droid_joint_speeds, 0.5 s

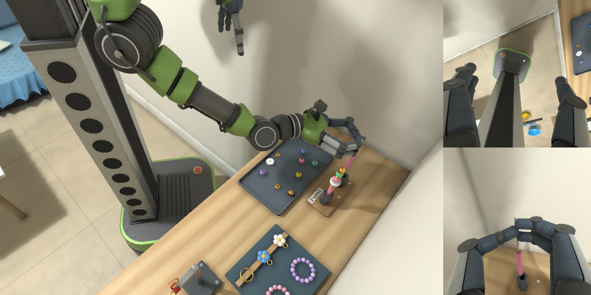R joints 17 -5 61 143 -41 -61, 563 -365 188, 83 -56 1, -56 -83 0, 0, tips 0 -6 128, 12 5 130, -12 5 130. L joints -29 -19 125 31 -78 130, 319 24 255, 2 -2 -100, 18 -98 2, 126, tips 0 75 145, 12 -74 147, -12 -74 147. Torso joints 842. Base. Camera 202 -733 669, 6 64 -77, 99 -13 -3

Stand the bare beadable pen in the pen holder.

[0.08, 0.07, -0.18, -0.11, -0.20, -0.02, 1.00, 0.000, 0.000, 0.000, 0.000, 0.000, 0.000, 0.000, 0.000, 0.000, 0.00, 0.00, 0.00, 0.00, 0.00, 0.00, 0.00, 0.000, 0.000, 0.000, 0.000, 0.000, 0.000, 0.000, 0.000, 0.000, 0.000, 0.000, 0.000, 0.000]
